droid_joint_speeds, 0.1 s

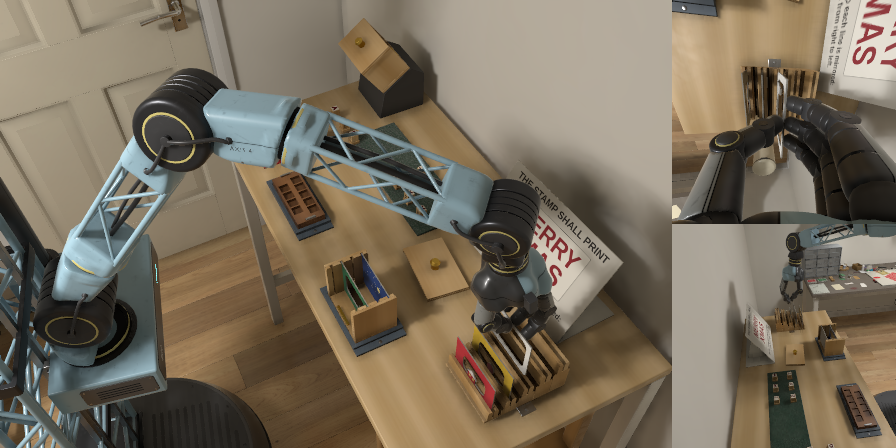R joints 7 32 -24 77 20 67 -45, 791 -275 184, 16 3 -99, 97 20 17, 0, tips 0 -12 175, 30 9 178, 0 9 178, -30 9 178. Torso joints 405. Base. Camera 436 -848 1163, 9 66 -75, 97 -22 -7

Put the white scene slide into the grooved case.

[-0.19, -0.41, -0.04, 0.38, -0.16, -0.01, 0.12, 1.00, 0.000, 0.000, 0.000, 0.000, 0.000, 0.000, 0.000, 0.000, 0.000, 0.000, 0.000, 0.000, -0.001, 0.000, 0.000, 0.00]
